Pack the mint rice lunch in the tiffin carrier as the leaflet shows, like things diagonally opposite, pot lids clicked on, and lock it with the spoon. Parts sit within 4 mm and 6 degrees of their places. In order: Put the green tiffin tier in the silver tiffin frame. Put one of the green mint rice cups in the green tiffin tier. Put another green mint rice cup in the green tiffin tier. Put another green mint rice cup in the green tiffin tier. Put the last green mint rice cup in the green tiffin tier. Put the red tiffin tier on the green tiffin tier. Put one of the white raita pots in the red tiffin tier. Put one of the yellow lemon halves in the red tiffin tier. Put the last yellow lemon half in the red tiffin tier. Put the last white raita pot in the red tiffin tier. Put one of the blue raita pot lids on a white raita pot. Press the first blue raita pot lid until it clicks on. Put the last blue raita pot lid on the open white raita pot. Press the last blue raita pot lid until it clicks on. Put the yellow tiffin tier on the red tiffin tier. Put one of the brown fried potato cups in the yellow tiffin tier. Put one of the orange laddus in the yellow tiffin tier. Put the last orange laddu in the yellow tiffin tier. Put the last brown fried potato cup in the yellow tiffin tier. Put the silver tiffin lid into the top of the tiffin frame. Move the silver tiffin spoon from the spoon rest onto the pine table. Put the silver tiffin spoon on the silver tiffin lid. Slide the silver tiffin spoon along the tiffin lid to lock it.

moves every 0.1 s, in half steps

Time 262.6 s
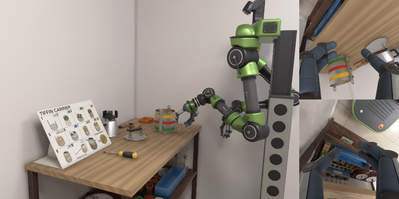C510 R636642706480598495521500402034t500474645i512526647m488525646e731565667 L550603642461587531410470470050t500534645i512466647m488467646e633593566

R500556500e500556500 L500556500e500556500
R500554500e500556500 L500556500e498556500
R500550500e502554500 L500550500e498556502
R500540500e502552500 L500540500e495556507
R500526500e502536500 L500526500e495542507
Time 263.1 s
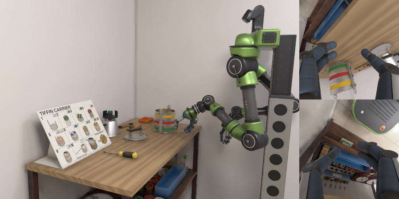C510 R636652706480598495521500402034t500474645i512526647m488525646e731576667 L550613642461587531410470470050t500534645i512466647m488467646e632605566

hold
hold
hold
hold
R477490497498498500500t500499500
R451476495496494501500
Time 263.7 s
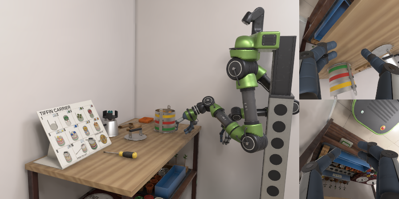C510 R635652706480598495522499402035t500474645i512526647m488525646e731579668 L550614642461587531410470470050t500534645i512466647m488467646e632607566

R418458492496490501500
R397446486494486499500 L498500500
R382438480494486499500
R375436473494486499500
R374434469496486499500
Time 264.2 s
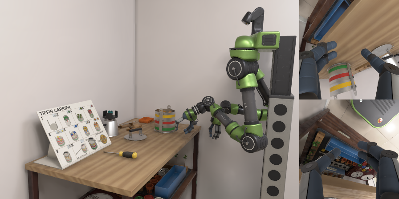C510 R613641703481598490530496405035t500473645i512526647m488526646e717594680 L550614643461587531410470470050t500534645i512466647m488467646e632607566

R376436465498488498500
R376436463498488498500
R375438461500490498500
R375438459500490498500
R377438457500490498500
